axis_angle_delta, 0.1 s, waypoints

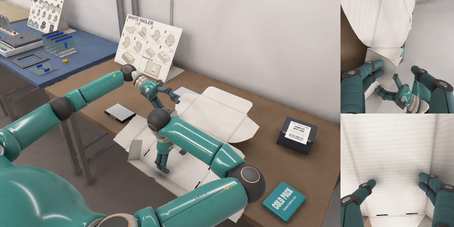R 506 -142 879, 32 -6 -95, -93 18 -32, 93, tips 0 -56 146, 12 54 147, -12 55 147. L 649 -59 987, -6 -93 -37, -3 -37 93, 59, tips 0 39 146, 12 -37 147, -12 -37 147. Base. Camera -74 -439 1577, 70 38 -60, 48 -88 1

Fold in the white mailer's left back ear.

right position: 0.5 -0.1 -0.8; rotation: -0.82 0.11 -0.56 0.4; gripper: 9.0; thumb: 0.0 0.0 -0.1; index: 0.0 -0.1 0.0; middle: 0.0 -0.4 0.1
left position: 1.1 4.8 -0.4; rotation: 1.00 -0.07 -0.07 0.7; gripper: 5.8; thumb: 0.0 0.0 0.0; index: 0.0 0.0 0.0; middle: 0.0 0.0 0.0
base: 0.0 0.0 0.0
